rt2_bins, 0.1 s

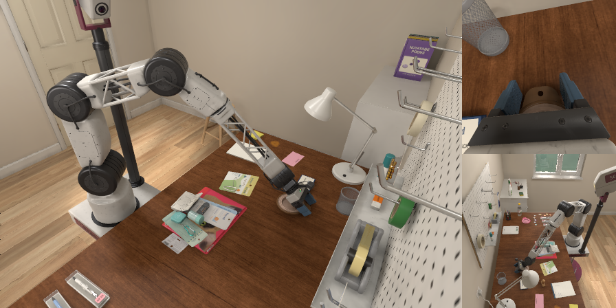R 779 456 33, 78 6 -62, 8 -100 0, 68. Camera 961 -424 901, -46 67 -58, 82 57 1

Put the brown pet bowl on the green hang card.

0 128 128 128 128 128 128 71
